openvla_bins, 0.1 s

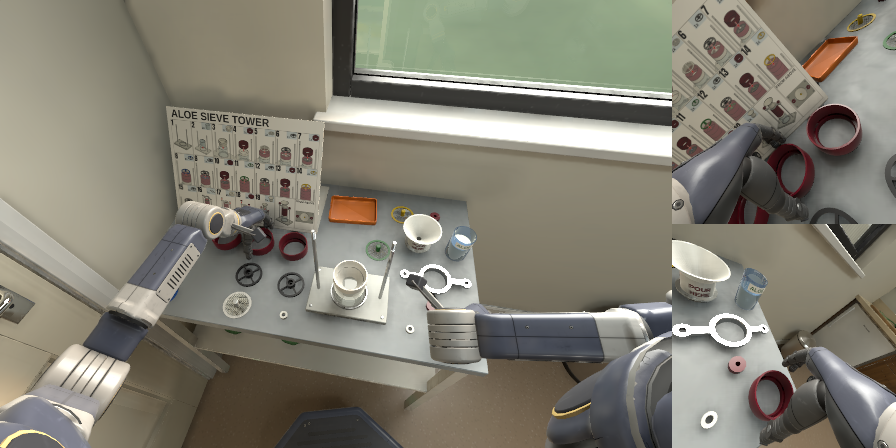R 253 228 622, 0 62 78, 87 -39 31, 92, tips 15 -6 125, 24 101 125, 7 100 125, -10 40 66, -21 39 59. L -207 41 800, 0 62 78, -34 74 -58, 92, tips 15 6 124, 24 -101 125, 6 -100 125, -10 -40 66, -21 -39 60. Base. Head -5 52. Camera 684, 0 -62 -79

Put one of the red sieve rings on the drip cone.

128 128 128 128 128 128 244 128 128 128 128 128 128 128 128 128 128 128 128 128 128 128 128 128 128 128 128 128 217 128 121 128 128 135 128 128 135 128 128 128 128 128 128 128 128 128 128 128 128
